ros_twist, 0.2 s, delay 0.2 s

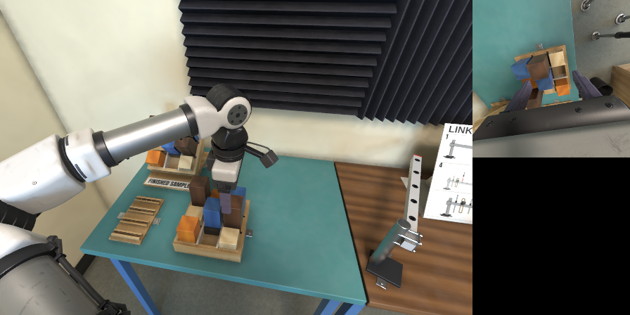R 615 -67 211, 1 0 -100, -94 35 -1, 80. Base. Camera 254 -15 612, 77 -14 -63, -18 -98 0

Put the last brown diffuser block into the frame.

twist: {linear: {x: 0.000, y: 0.000, z: 0.000}, angular: {x: 0.00, y: 0.00, z: 0.00}}
gripper: {position: 0.080}
cmd_vel: {linear: {x: 0.000, y: 0.000}, angular: {z: 0.00}}
